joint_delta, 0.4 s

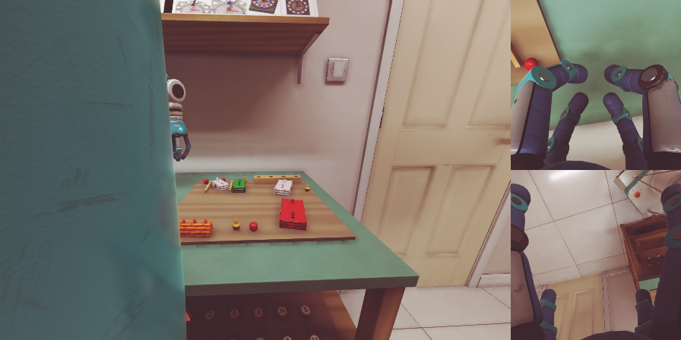R joints 20 146 6 99 -30 102 106, 274 -390 1247, 0 0 -100, 0 100 0, 126, tips 0 -73 123, 72 0 123, 0 72 123, -72 0 123. L joints 65 126 -99 88 116 -64 -26, 185 737 915, -3 4 -100, -99 -11 3, 26, tips 0 19 123, 19 0 123, 0 -19 123, -19 0 123. Torso joints 397. Base. Head 60 16. Camera 124 80 1036, 49 83 -27, 86 -51 0

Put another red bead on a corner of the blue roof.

R500500500500500500500500r500500500 L500398561498452493614501t500499499i500500500m500500500r500500500 B500500500 E500500
